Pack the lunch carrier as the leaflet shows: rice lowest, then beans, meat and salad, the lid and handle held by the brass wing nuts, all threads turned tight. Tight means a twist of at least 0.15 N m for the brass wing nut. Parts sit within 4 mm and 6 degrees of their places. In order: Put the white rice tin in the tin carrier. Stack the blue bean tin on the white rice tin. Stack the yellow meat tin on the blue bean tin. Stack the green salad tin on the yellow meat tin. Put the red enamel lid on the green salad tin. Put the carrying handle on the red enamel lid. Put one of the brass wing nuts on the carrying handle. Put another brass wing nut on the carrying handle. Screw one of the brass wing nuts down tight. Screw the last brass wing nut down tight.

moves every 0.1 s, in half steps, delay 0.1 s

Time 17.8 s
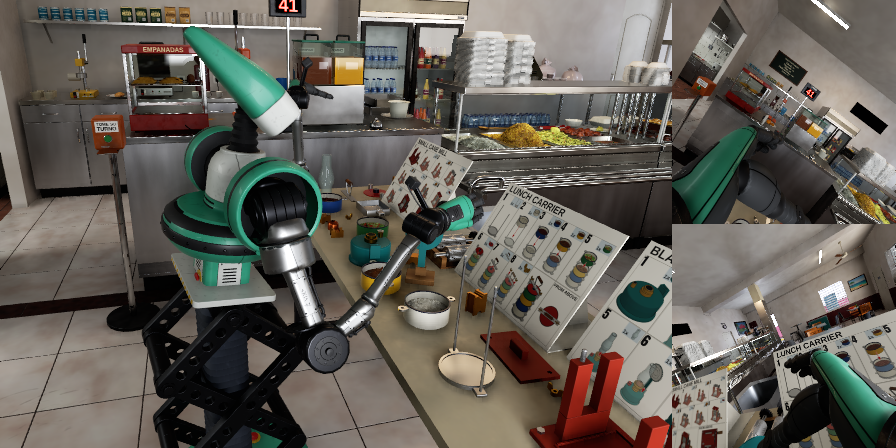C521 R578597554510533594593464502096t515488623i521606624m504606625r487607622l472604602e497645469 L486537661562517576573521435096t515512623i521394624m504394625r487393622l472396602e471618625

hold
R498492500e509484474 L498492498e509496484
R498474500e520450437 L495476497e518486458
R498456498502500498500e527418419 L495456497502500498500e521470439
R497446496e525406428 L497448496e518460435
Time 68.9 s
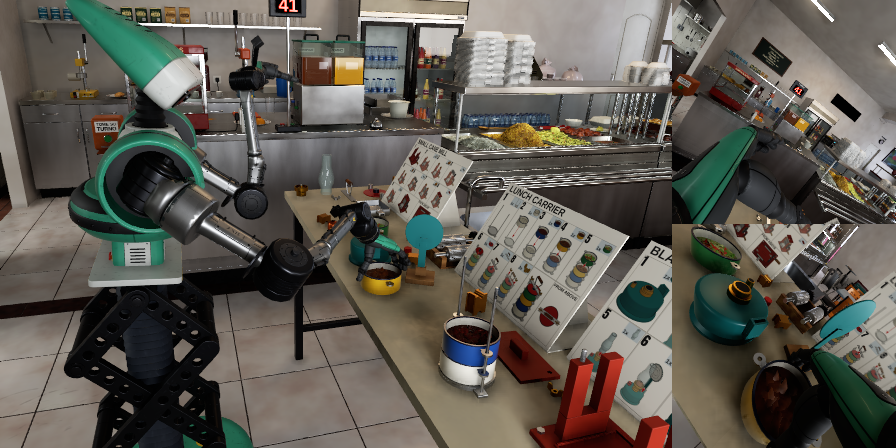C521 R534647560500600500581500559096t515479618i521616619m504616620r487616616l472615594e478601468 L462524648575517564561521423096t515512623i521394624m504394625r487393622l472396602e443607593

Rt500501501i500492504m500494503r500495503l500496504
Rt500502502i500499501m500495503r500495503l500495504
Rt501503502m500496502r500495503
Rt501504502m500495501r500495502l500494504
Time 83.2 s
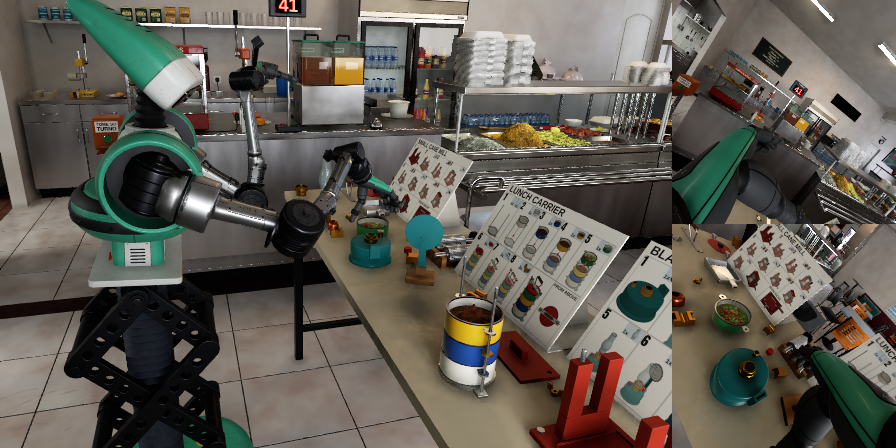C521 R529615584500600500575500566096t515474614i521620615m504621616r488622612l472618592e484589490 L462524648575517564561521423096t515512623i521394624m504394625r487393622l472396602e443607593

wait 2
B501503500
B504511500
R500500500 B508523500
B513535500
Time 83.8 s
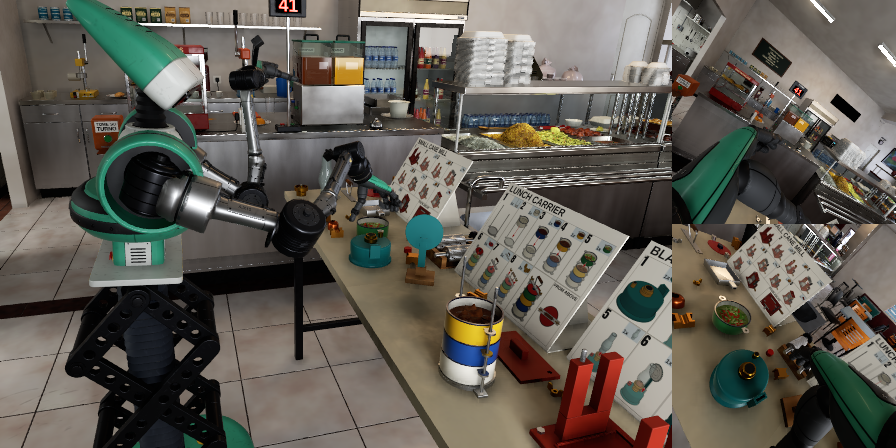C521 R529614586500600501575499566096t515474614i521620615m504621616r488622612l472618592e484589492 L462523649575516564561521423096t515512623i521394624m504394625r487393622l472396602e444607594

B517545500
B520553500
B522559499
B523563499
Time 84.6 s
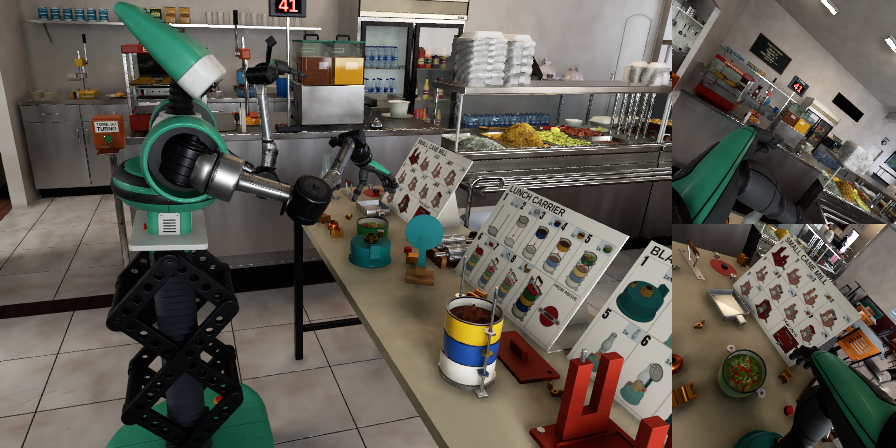C521 R532615635500600500575500566096t515474614i521620615m504621616r488622612l472618592e487589537 L466524699575517564561520423096t515512623i521394624m504394625r487393622l472396602e447607640

B515542500
B512531500
B507520500
hold
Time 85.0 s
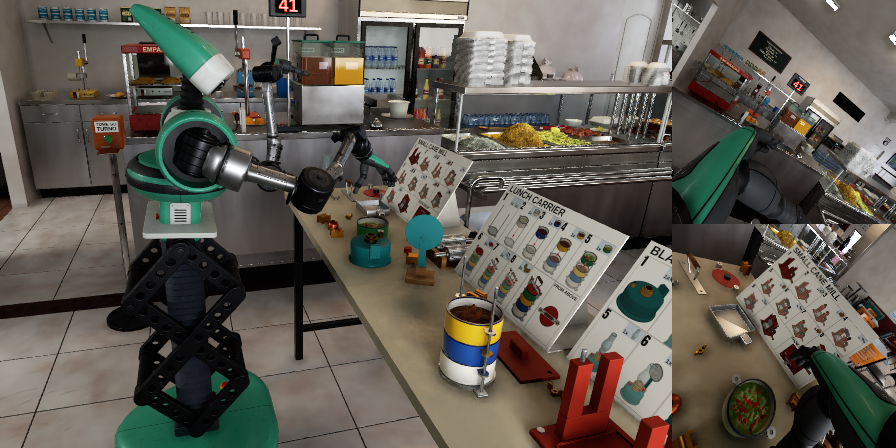C521 R534615652500600500575500566096t515474614i521620615m504621616r488622612l472618592e488589557 L467525716575517564561520423096t515512623i521394624m504394625r487393622l472396602e448607659

hold
hold
hold
hold
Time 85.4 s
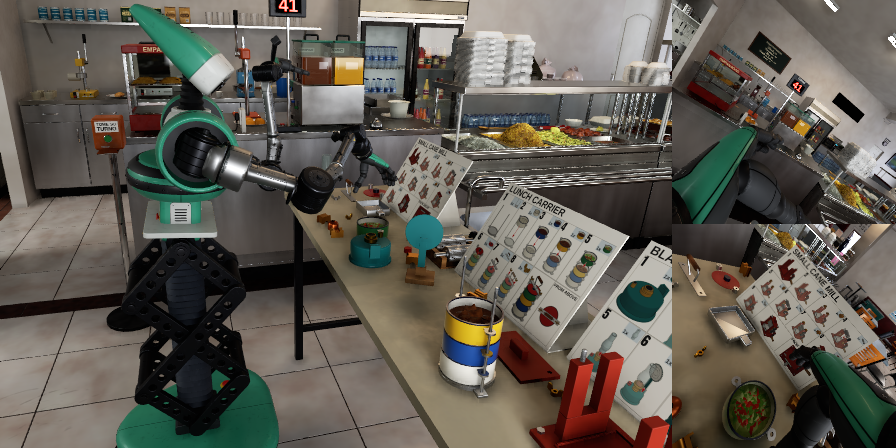C521 R534615652500600500575499566096t515474614i521620615m504621616r488622612l472618592e488589559 L467524716575517564561521423096t515512623i521394624m504394625r487393622l472396602e449607661

hold
hold
hold
hold
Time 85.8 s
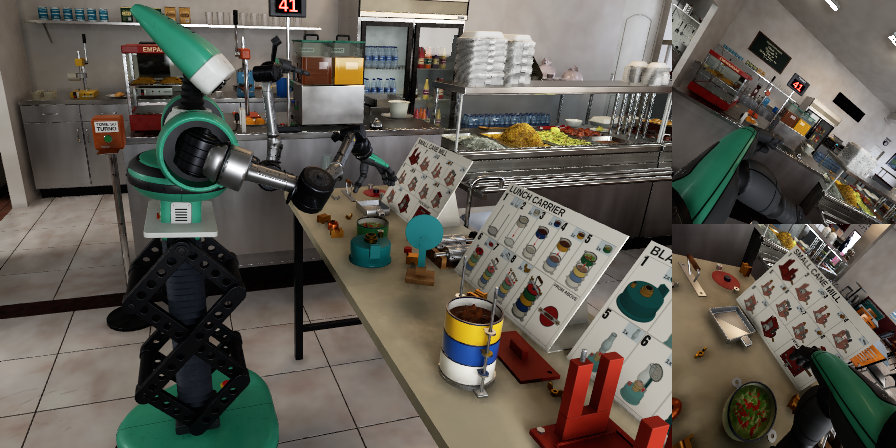C521 R534615653500600500575500566096t515474614i521620615m504621616r488622612l472618592e488589559 L467524717575517564561521423096t515512623i521394624m504394625r487393622l472396602e448607661

hold
R500502500
R500516502
R502534502
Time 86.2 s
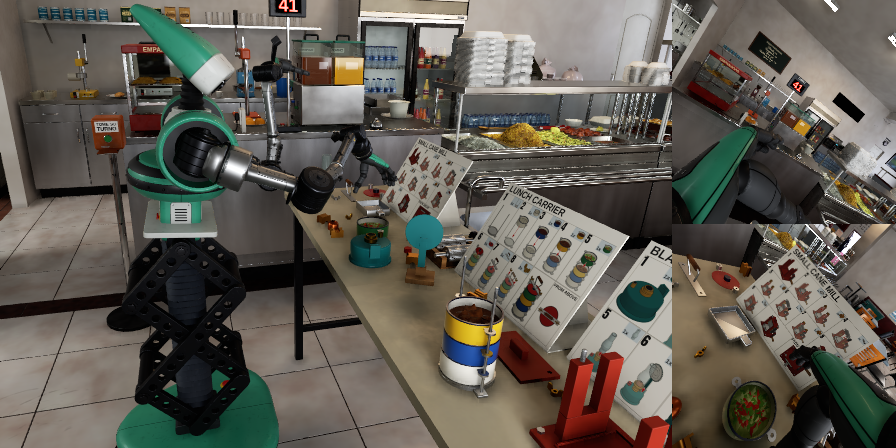C521 R534615653500600500575500566096t515474614i521620615m504621616r488622612l472618592e488589559 L467524717575517564561521423096t515512623i521394624m504394625r487393622l472396602e449607661

R502552502
R502562502
R502556502
R502542502
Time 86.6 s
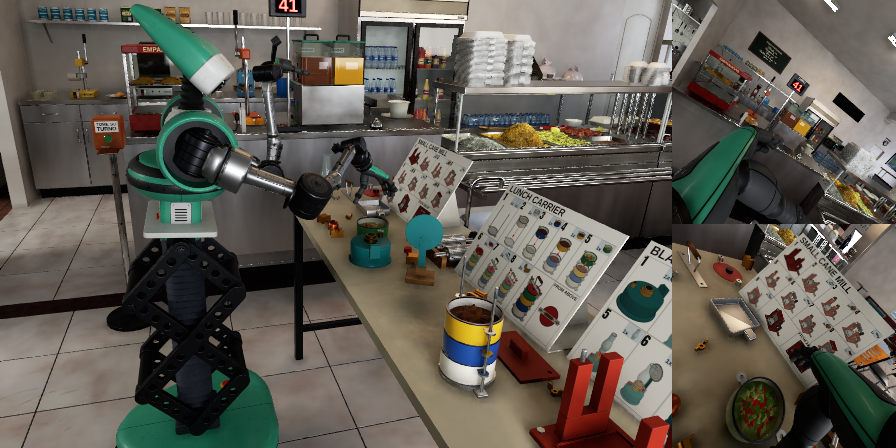C521 R534624653500600500575500566096t515474614i521620615m504621616r488622612l472618592e487593559 L467524717575517564561521423096t515512623i521394624m504394625r487393622l472396602e449607661

R500522500
hold
R500498500
hold
R500500500
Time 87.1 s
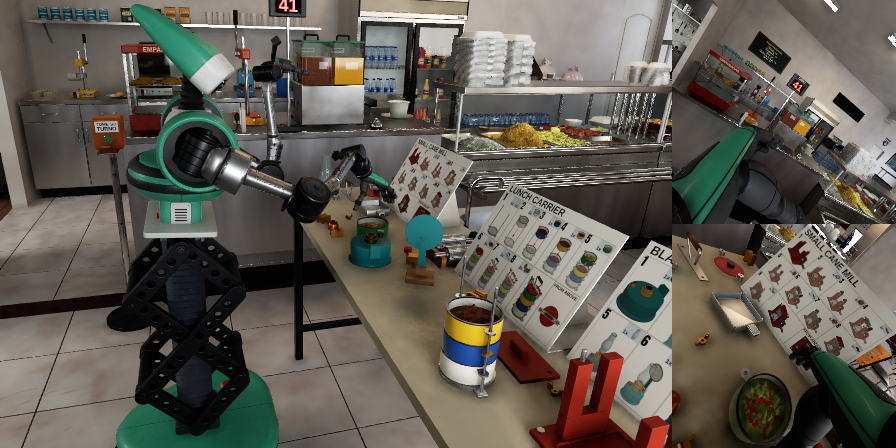C521 R535630653500600500575500566096t515474614i521620615m504621616r488622612l472618592e486595559 L467524717575517564561521423096t515512623i521394624m504394625r487393622l472396602e449607661

R500516500
R500534502
R500544502
R500546502
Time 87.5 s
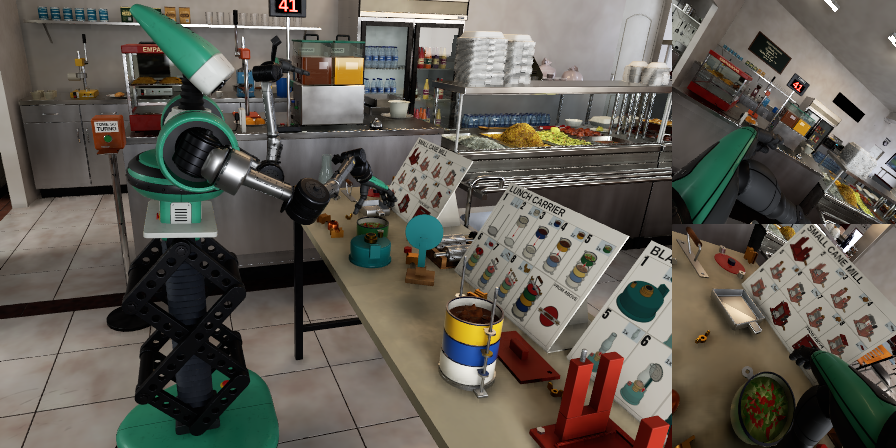C521 R535635654500600500575500566096t515474614i521620615m504621616r488622612l472618592e485596559 L467524717575517564561521423096t515512623i521394624m504394625r487393622l472396602e448607661

R500546500
R500544500t500502502i500498502m500497502r500496502l500498502
R500540500t500505503i500496503m500495503r500494504l500496504
R500532500i500495504m500495504l500495504
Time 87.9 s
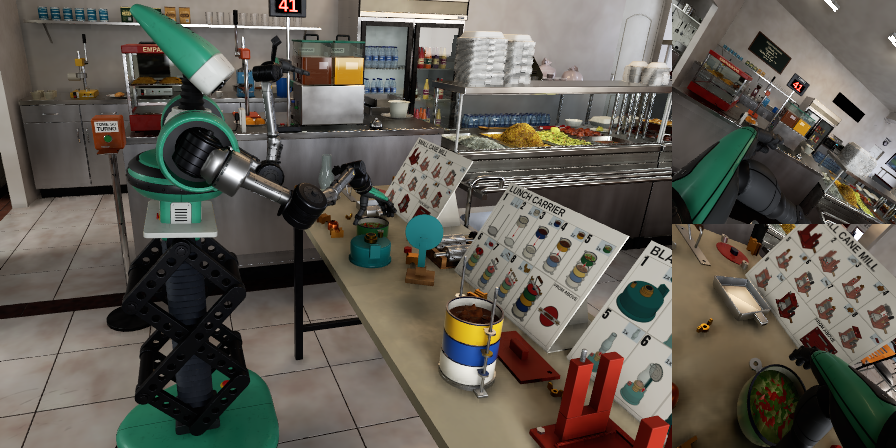C521 R535644654500600500575500566096t515474615i521620616m504620617r488620613l472617592e483600559 L467524717575517564561521423096t515512623i521394624m504394625r487393622l472396602e449607661

R500520500i500494504m500495504r500496503l500495504
Ri500494504m500495503r500495503l500495504
Rt500501501i500493504m500494503r500495503l500495504
Rt500502502i500493504m500494503r500495503l500495504
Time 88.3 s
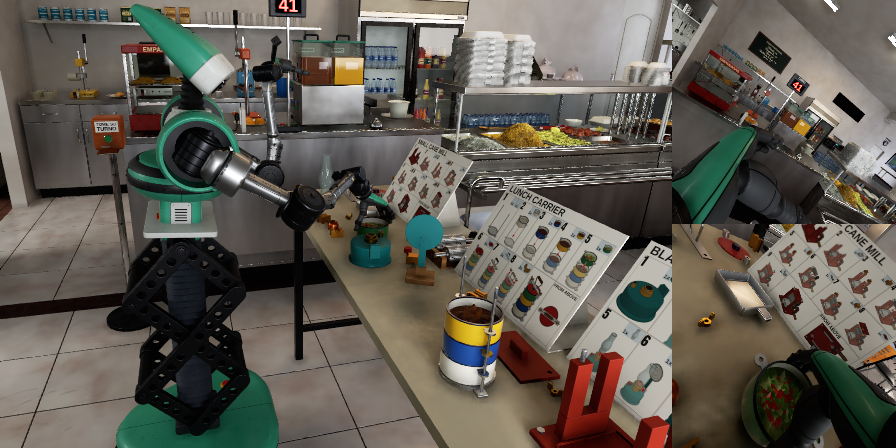C521 R535648654500600500575500566096t515479618i521613621m504613622r488613618l472611598e482601560 L467524717575517564561521423096t515512623i521394624m504394625r487393622l472396602e449607661

Rt500503502i500498501m500495503r500495503l500496503
Rt500503502m500495502r500495502l500494504
Rt500506503m500495501r500495501
Rt500501500m500495500r500495501l500496502
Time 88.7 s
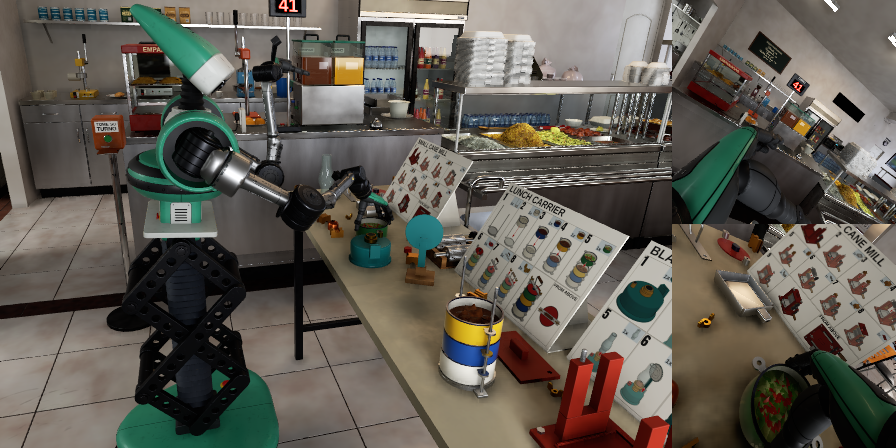C521 R535647654501600500575499566096t515480619i521610623m504607625r488608621l472605602e482601560 L467524717575517564561521423096t515512623i521394624m504394625r487393622l472396602e448607661

Rm500494500r500494500l500496502
Rt500507502i500494502m500499500l500498501
Rt500514505i500492503m500499501
Rt500521506i500490504m500497501
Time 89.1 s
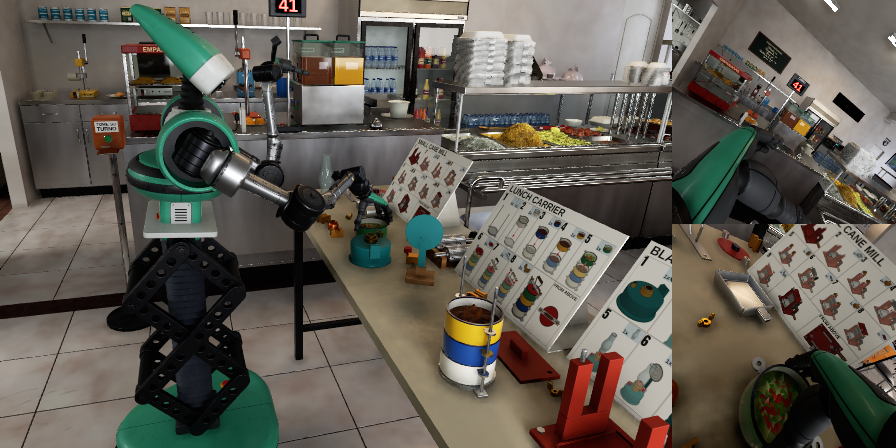C521 R535647654501600500575499566096t515481619i521608623m504604625r488601621l472600605e482601559 L467524717575517564561521423096t515512623i521394624m504394625r487393622l472396602e448607661

R500498500t500521505i499489503m500495501r500497501
R502482500r500495501e508488498
R502462500t499517504m501492501
R505438495t497514503m501490501
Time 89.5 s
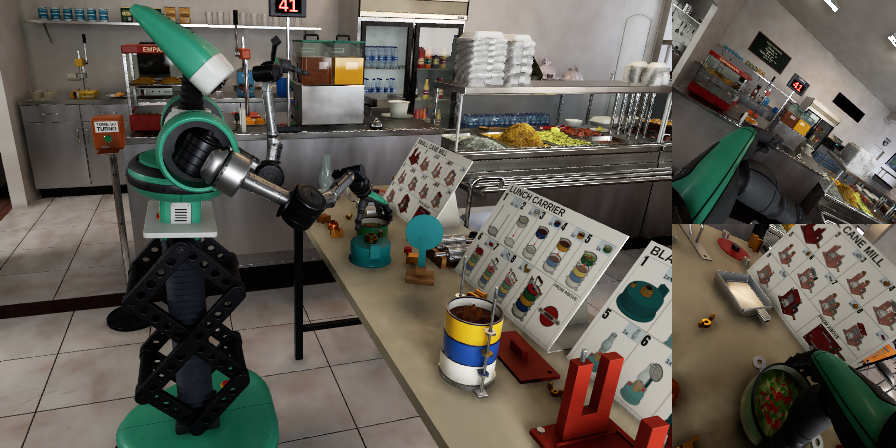C521 R535645654500600500576500566096t517486622i521607623m503607625r487603621l472600605e483600559 L467524717575517564561521423096t515512623i521394624m504394625r487393622l472396602e448607661

R505422485
R516410464500496500500
R526408446500494500500
R534412432500490500500t496515503
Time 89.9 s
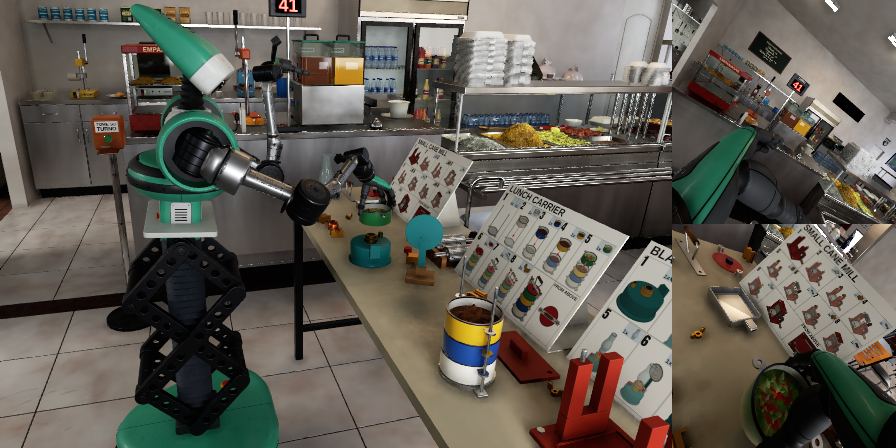C521 R537630649500600500574500567096t516485622i521607624m503606625r487603621l472600605e486596556 L467524717575517564561521423096t515512623i521394624m504394625r487393622l472396602e448607661

R537416426500488500500
R538422421500486500500e516464446
R538422421500486500500
R538424421500484500500t496514503m502490501r501493502
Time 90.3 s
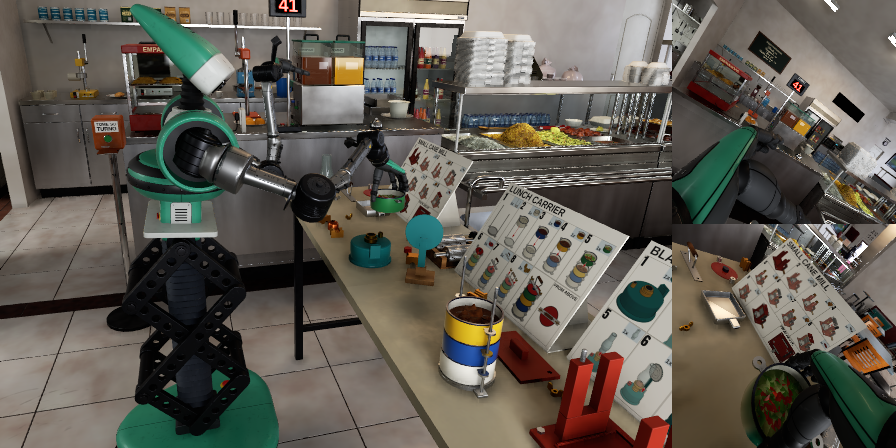C521 R545613634501600500568499573096t515485622i521607624m503606625r487603621l472600605e489589545 L468524717575517564561521423096t515512623i521394624m504394625r487393622l472396602e448607661

R538424421500484500500
R539428419500484500500
R539428419500484500500
R539428417500484500500i499491503r501495501
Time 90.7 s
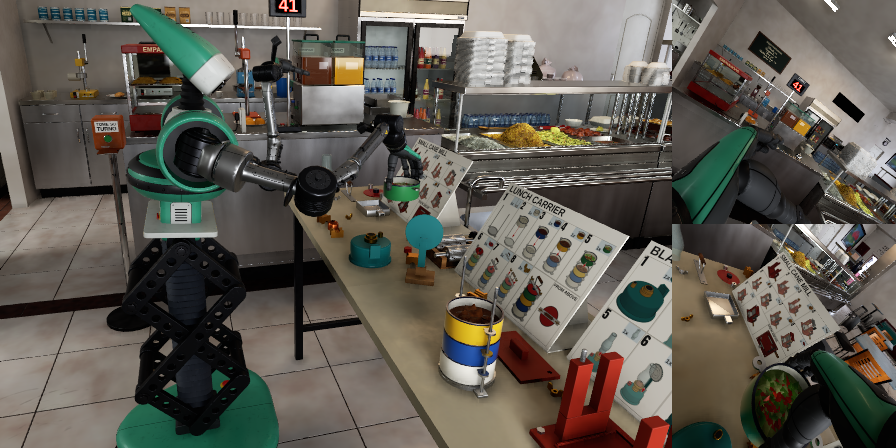C521 R553599617501600501560499580096t514485621i521606624m504606625r487603622l472600605e491583537 L468524717575517564561521423096t515512623i521394624m504394625r487393622l472396602e449607661

R539426417500486500500
R539428419500488500500
R540428421500488500500
R537430426500490500500
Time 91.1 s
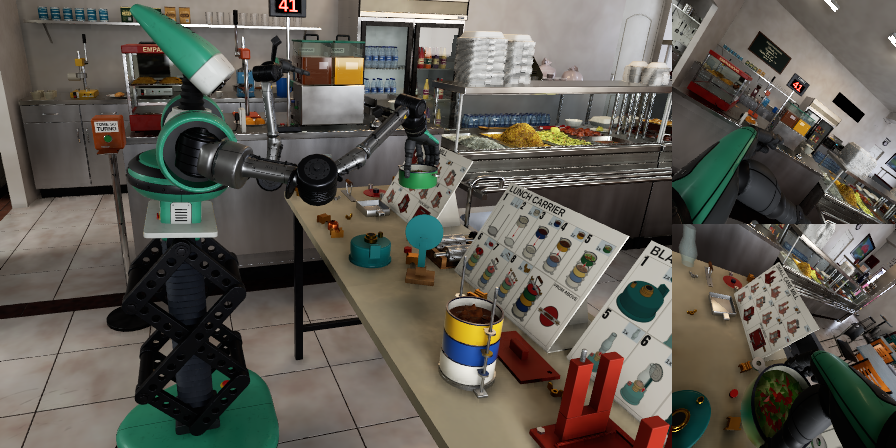C521 R562584601501600501551498586096t514484621i522607624m504606625r488603622l472600605e492575533 L468524717575517564561521423096t515512623i521394624m504394625r487393622l472396602e449607661

R530434435500494500500
R523448449
R516462464
R509480482
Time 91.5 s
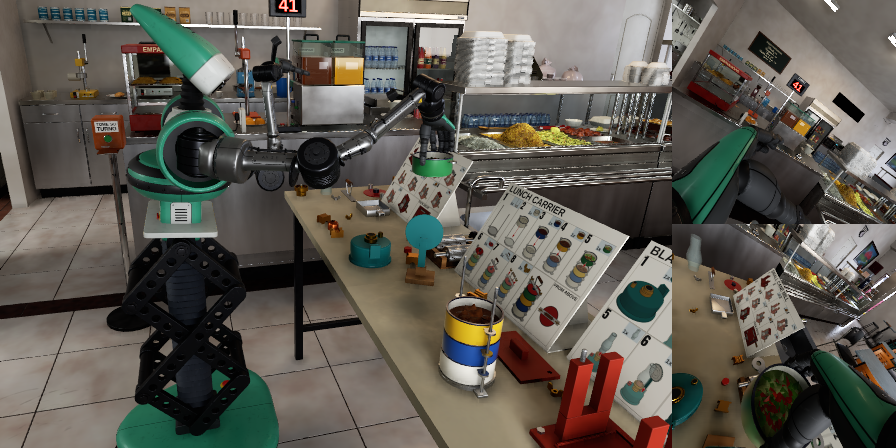C521 R568572588500600502548498588096t514484621i522607624m504606625r488603622l472600605e493565534 L468524717575517564561521423096t515512623i521394624m504394625r487393622l472396602e449607661

Rt499514503r501494501
R500498500
hold
B500500499
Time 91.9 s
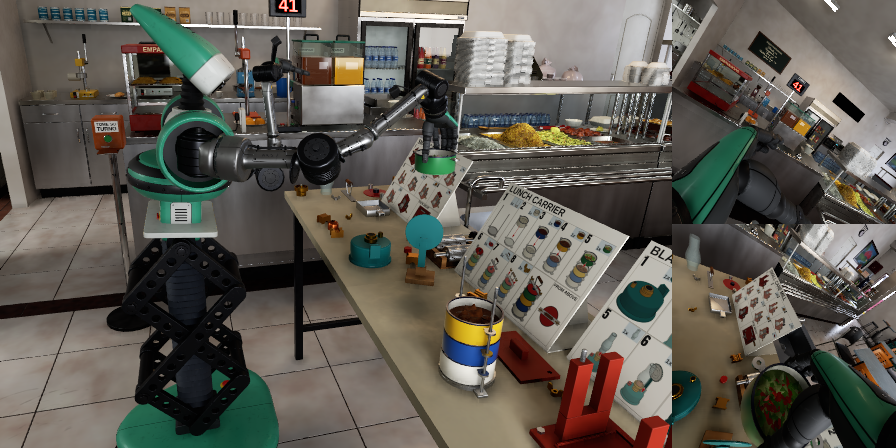C521 R569571587501600502548498588096t515485622i522608623m504606625r488603622l472600605e493563534 L468524717575517564561521423096t515512623i521394624m504394625r487393622l472396602e449607661

B504497492
B510492480
B517485464
Rt496513502m501489501 B523479450
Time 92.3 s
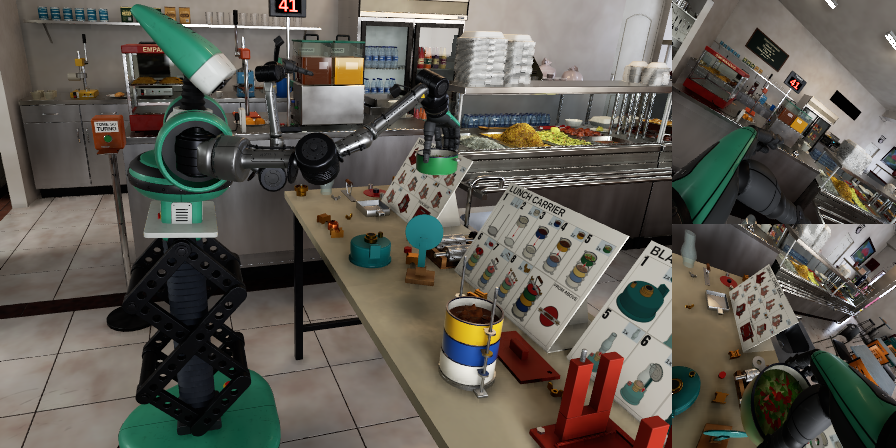C521 R570570580501600501551499586096t516485622i522608623m504607625r488604622l472600605e494563531 L473524714578517561558520421096t515512623i521394624m504394625r487393622l472396602e452607659

B529474438
B533471430
B535468425
R498498500500498500500 B535467423
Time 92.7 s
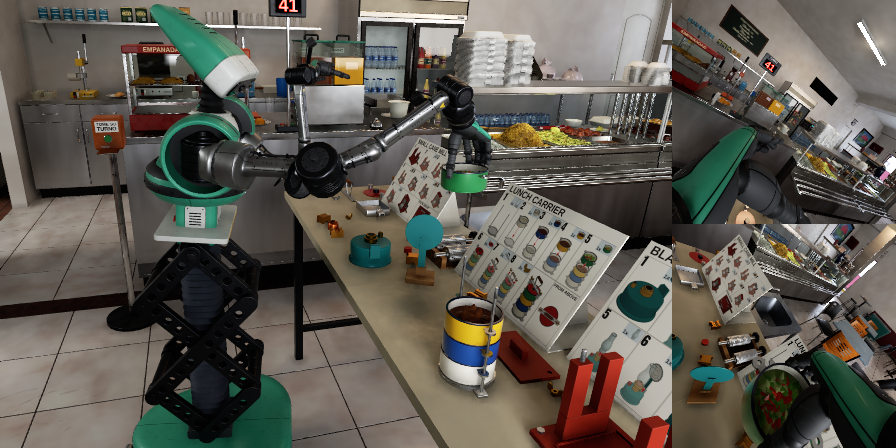C521 R580571541501600501566499575096t515485622i522608623m504607625r488604621l472600605e495563509 L509524689587517546542521412096t515512623i521394624m504394625r487393622l472396602e475607643

R496496499 B534468425
B532470429
Rt496511502r501492502 B528474437
B524479448
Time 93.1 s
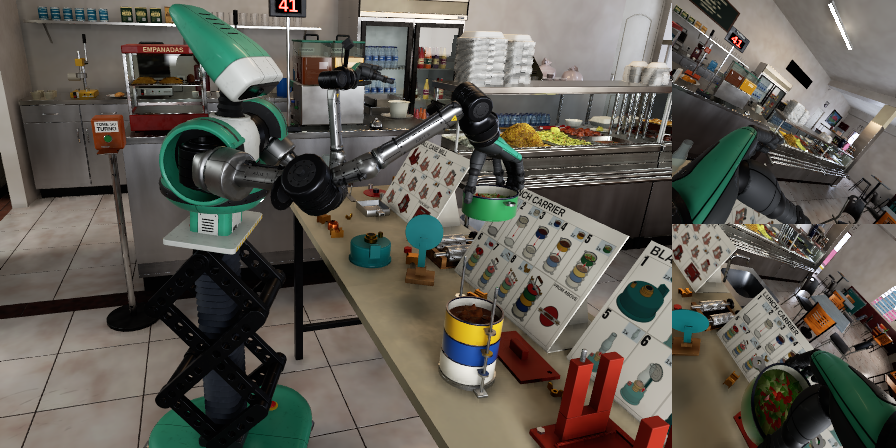C521 R581571494501600501580499560096t515485622i522608623m504607625r488604621l472600605e491562481 L543524654595517527523521405096t515512623i521394624m504394625r487393622l472396602e500607616

B518485462
Rr501493501 B511490476
hold
hold
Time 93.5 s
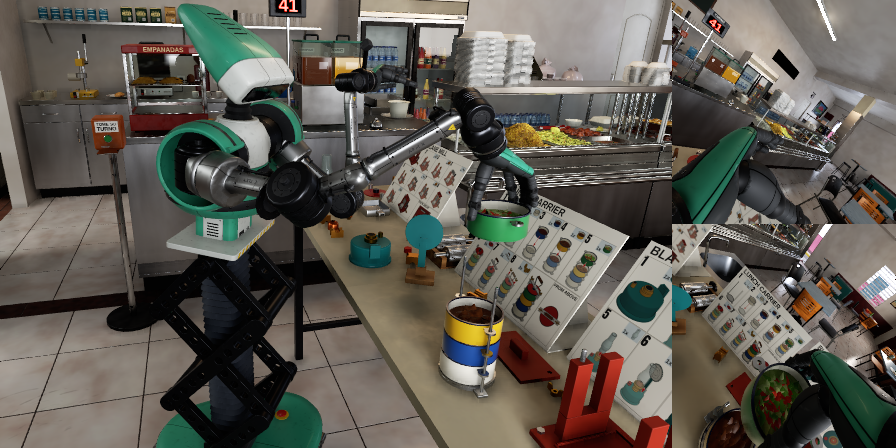C521 R578571472501600501585499552096t515485622i522608623m504607625r488604622l472600605e485562466 L556524636597517517514521403096t515512623i521394624m504394625r487393622l472396602e511607599

R495494507
hold
hold
hold
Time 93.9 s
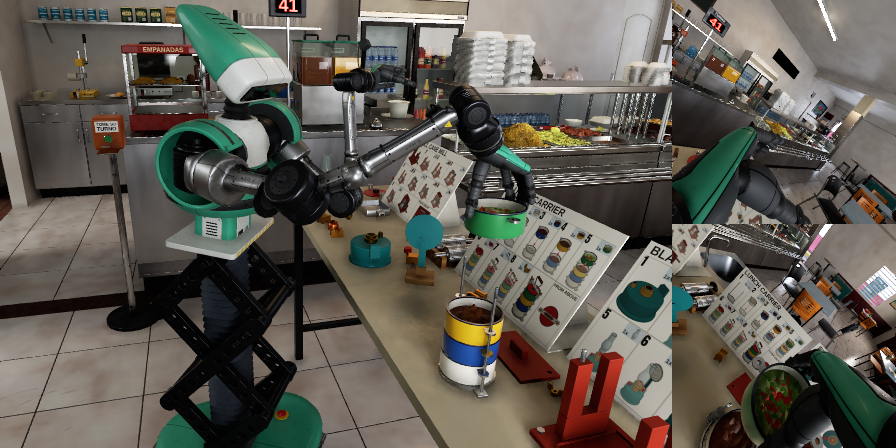C521 R577570474501600501585499552096t515485622i522608623m504607625r488604622l472600605e485562466 L554524637597517517514521403096t515512623i521394624m504394625r487393622l472396602e511607599

hold
hold
hold
hold
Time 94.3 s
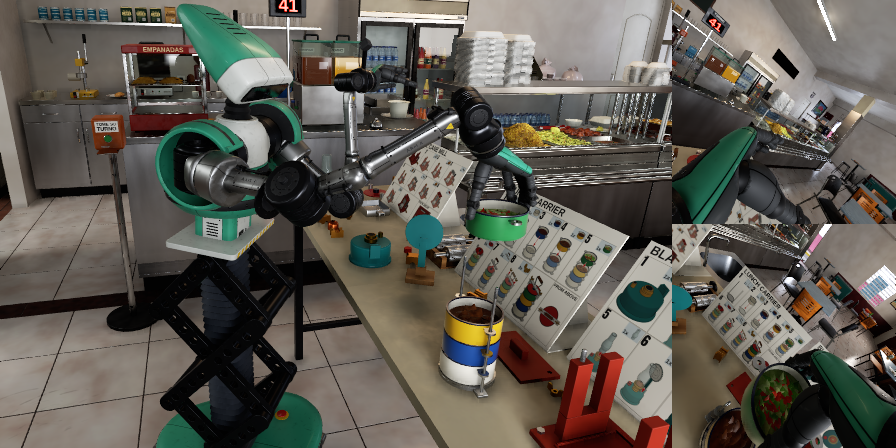C521 R577571473501600501585499552096t515485622i522608623m504607625r488604622l472600605e485562466 L555524637597517517514521403096t515512623i521394624m504394625r487393622l472396602e511607599

R500514500
R498532498
R497552496
R495558495
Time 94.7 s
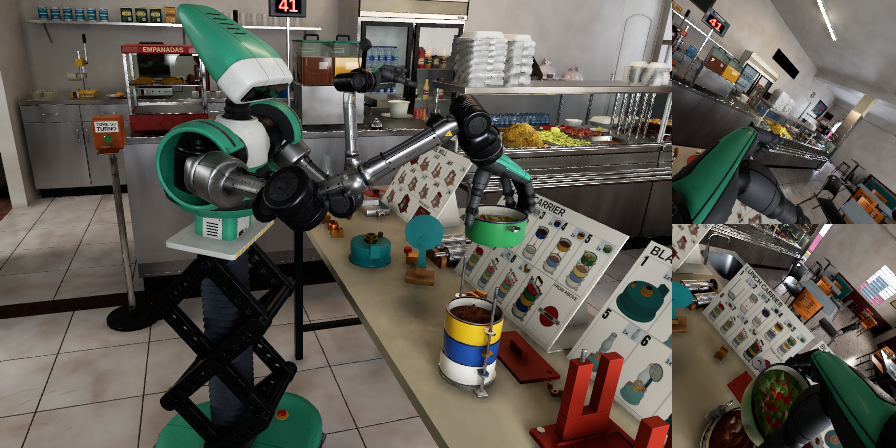C521 R577575473501600501585499552096t515485622i522608623m504607625r488604622l472600605e485565465 L555524637597517517514521403096t515512623i521394624m504394625r487393622l472396602e511607599

R495552497
R496538499
R498520500
Rt498512502i498488503m501488501r501492502
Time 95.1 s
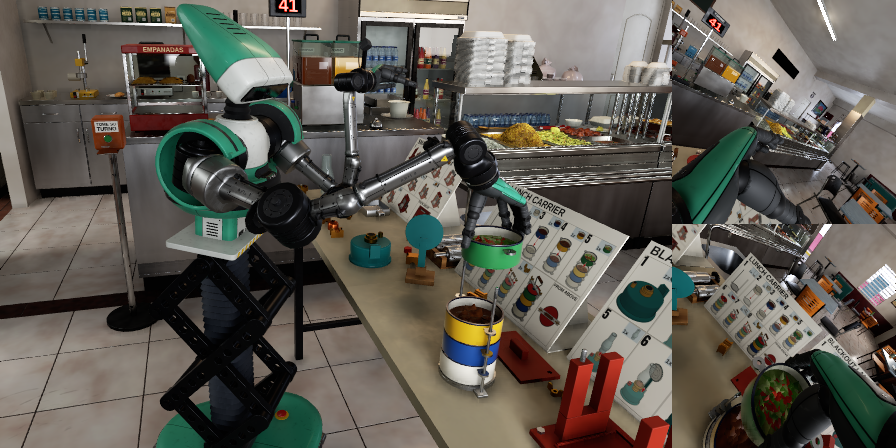C521 R576585473501600501585499552096t515485622i522608623m504607625r488604622l472600605e482572463 L555524637597517517514521403096t515512623i521394624m504394625r487393622l472396602e511607599

hold
hold
R488500488500500502500
R477504474503500504500t495511502r502493501
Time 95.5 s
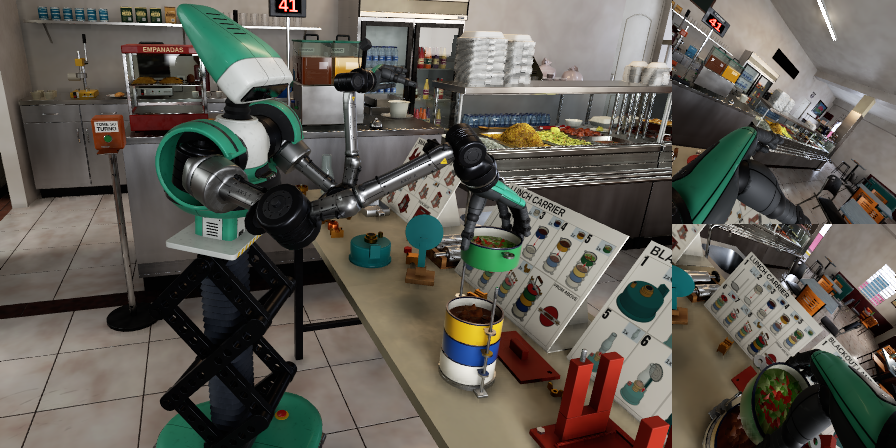C521 R576586473501600501585499552096t517486622i521607623m504607625r488604622l472600605e482573463 L555524637597517517514521403096t515512623i521394624m504394625r487393622l472396602e511607599

R471514467
R472522471504500501500
R482534483502500502500
R493542495
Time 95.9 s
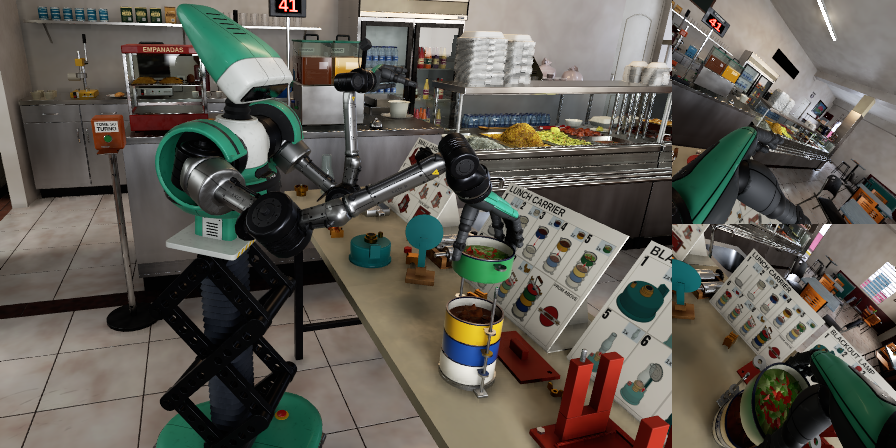C521 R571589467499600503585499552096t516485622i521607623m504607625r488604622l472600605e478575459 L555524637597517517514521403096t515512623i521394624m504394625r487393622l472396602e511607599

R500538502
R500526502i499491503
R500512500
hold
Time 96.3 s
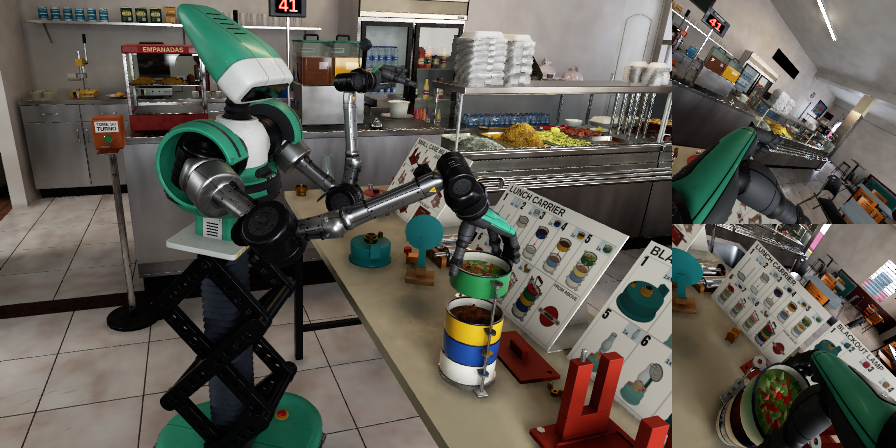C521 R571597467499600503585499552096t515485622i521607623m504607625r488604622l472600605e476579459 L555524637597517517514521403096t515512623i521394624m504394625r487393622l472396602e511607599

hold
hold
R498500500
R498504500
R498508500
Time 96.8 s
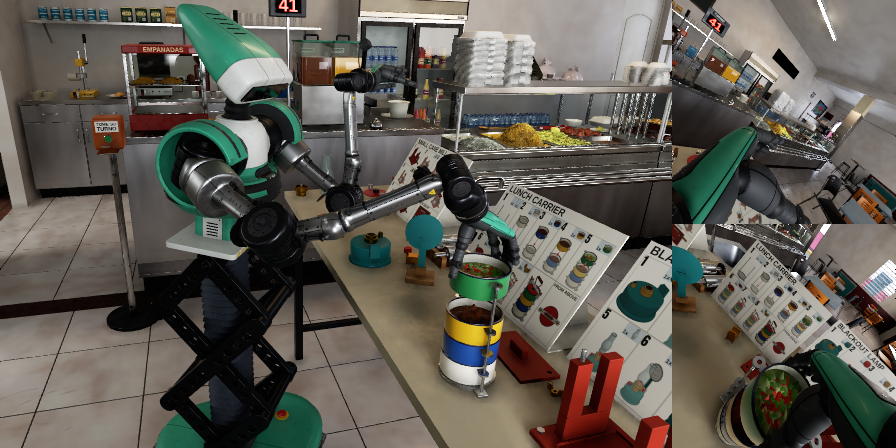C521 R571598466499600503585499552096t515485622i521608623m504607625r488604622l472600605e475579458 L555524637597517517514521403096t515512623i521394624m504394625r487393622l472396602e511607599

R500508500
R500510500
R500510500
R498506500
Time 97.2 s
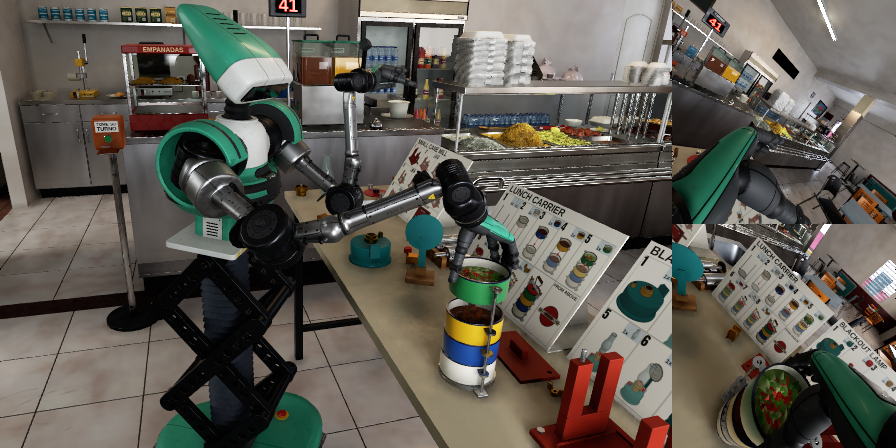C521 R571600466499600503585499552096t515485622i521608623m504607625r488604622l472600605e475581458 L555524637597517517514521403096t515512623i521394624m504394625r487393622l472396602e511607599

hold
hold
hold
R500512500
R500528500
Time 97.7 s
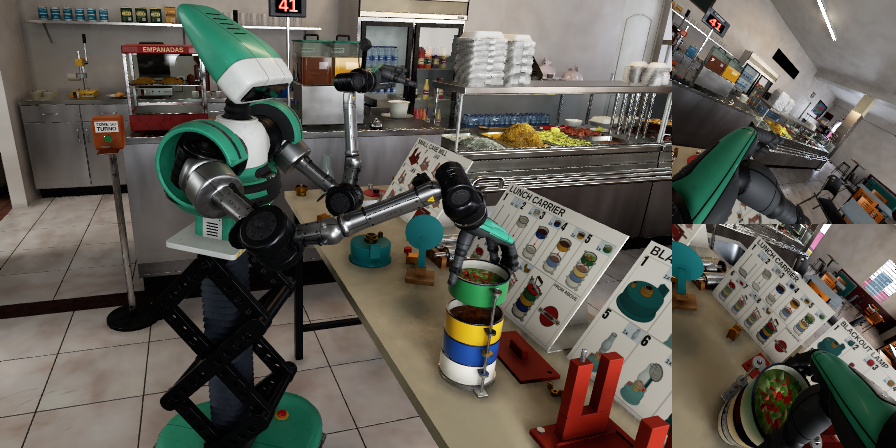C521 R571601466499600503585499552096t515485622i521608623m504607625r488604622l472600605e474581458 L555524637597517517514521403096t515512623i521394624m504394625r487393622l472396602e511607599

R498536500
R498534500
R500530500
R500522498
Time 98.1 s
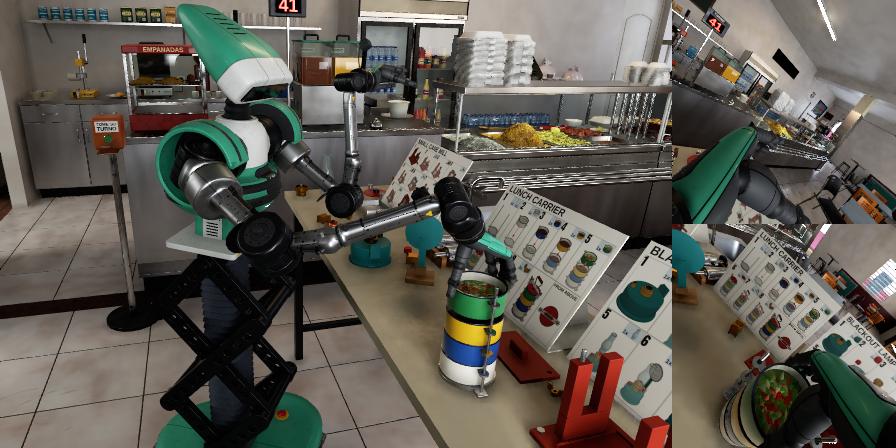C521 R571608466499600503585499552096t515485622i521608623m504607625r488604622l472600605e473584458 L555524637597517517514521403096t515512623i521394624m504394625r487393622l472396602e511607599

R498510500t497512502r500493502
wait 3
R500502500t499506501i499495502m501494501r501497501
Rt500499500i500499500m500499500r501500500
Ri500500499m500501500r500501500l500501499
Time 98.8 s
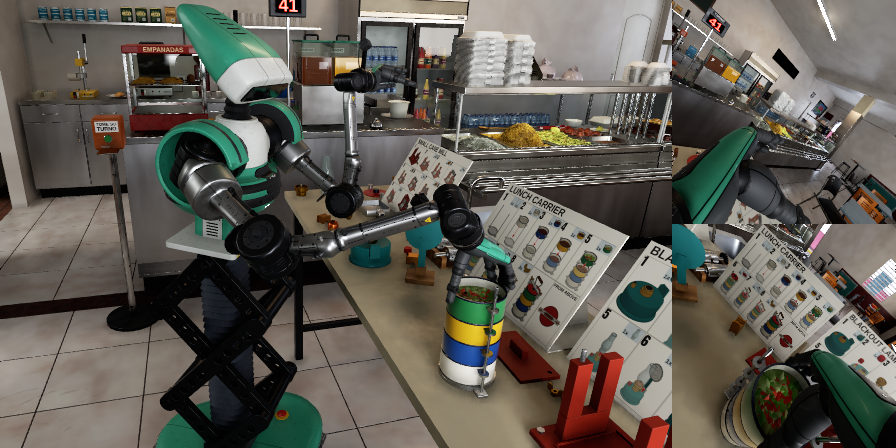C521 R570610466499600503585499552096t516485622i522610623m504607625r488605622l472600605e473586458 L555524637597517517514521403096t515512623i521394624m504394625r487393622l472396602e511607599

Rt500499500i500500499m500502499r500502500l500502499
Rt500501500i500503498m500503498r500503499l500503498
Rt500501500i500506497m500503498r500503498l500503498
Rt500495497i499504496m500508495r500508495l500508495
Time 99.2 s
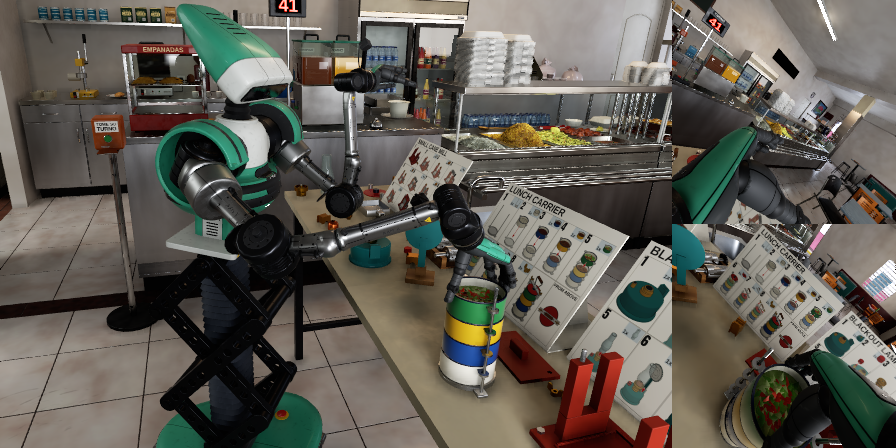C521 R571610467499600503585499552096t515480620i522610623m504610624r488607622l472602603e473586458 L555524637597517517514521403096t515512623i521394624m504394625r487393622l472396602e511607599

Rt500489493i499515487m500511492r500512492l500514490
Rt499490493r500511494l500511492
R500498500t498496496i500508494m500504497l500507494
Rt500502500i500499502l500502498
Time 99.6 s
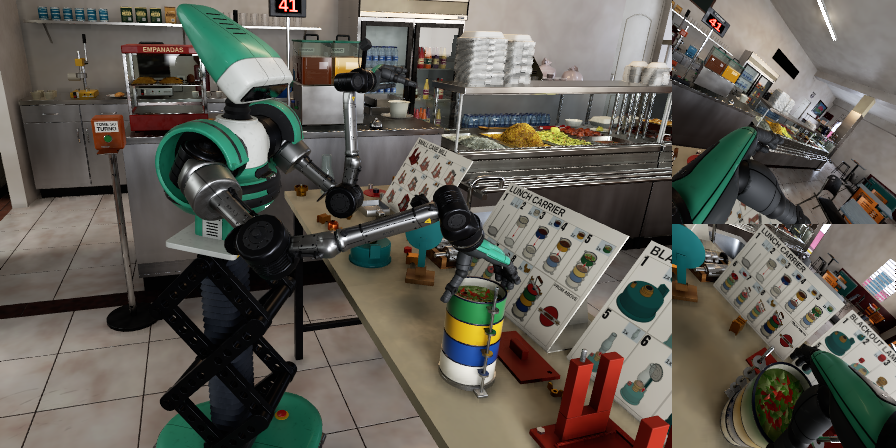C521 R570611466499600503585499552096t515471614i521623611m504620616r488619614l472615594e473586458 L555524637597517517514521403096t515512623i521394624m504394625r487393622l472396602e511607599

Ri500495505r500501499l500501499
Rt501502501
hold
hold
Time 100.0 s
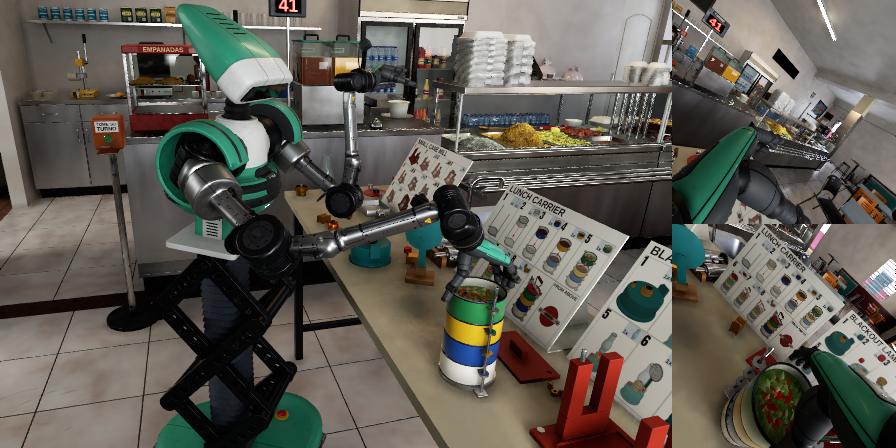C521 R570610466499600503585499552096t515474615i521619616m504620617r488621613l472615594e473586458 L555524637597517517514521403096t515512623i521394624m504394625r487393622l472396602e511607599

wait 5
R500490500
R500476500e503484495
R500458500
R498446498
R498432500
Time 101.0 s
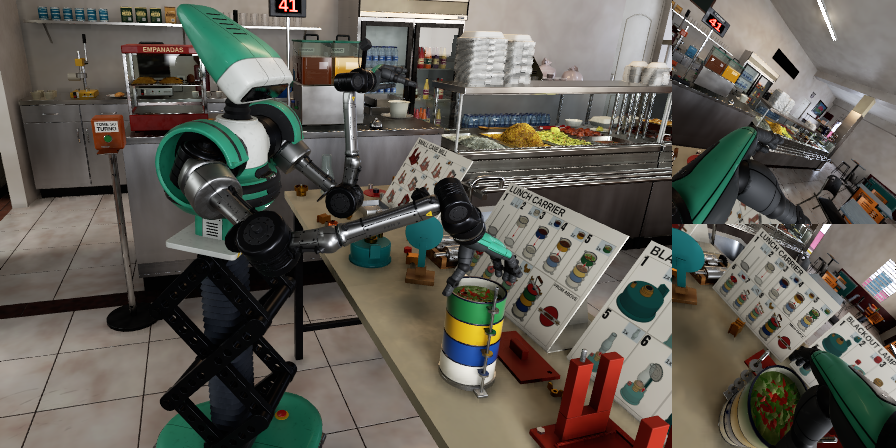C521 R571606466499600503585499552096t515474615i521619616m504620617r488621613l472615594e473583458 L555524637597517517514521403096t515512623i521394624m504394625r487393622l472396602e511607599

R498416502
R502418500500510500500
R507438495500528500500
R510464490498544500500
